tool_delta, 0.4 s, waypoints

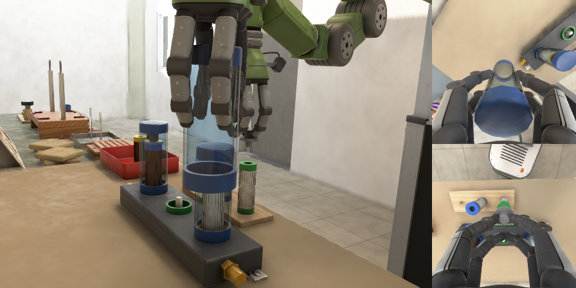R 53 122 707, 0 100 0, 53 0 -85, 12, tips 18 -13 146, 18 15 147, -18 7 144, -18 -5 144. L -3 49 385, 0 100 0, 21 0 98, 36, tips 18 26 145, 18 -26 145, -18 -26 145, -18 26 145. Base. Camera 300, 1 21 98, 100 -3 0

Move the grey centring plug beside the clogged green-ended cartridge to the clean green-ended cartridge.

R502500523500500500488t500511496i500482493m500491496r500509496 L500500500500500500485t499462480i504553464m503553463r503447462 B500500500
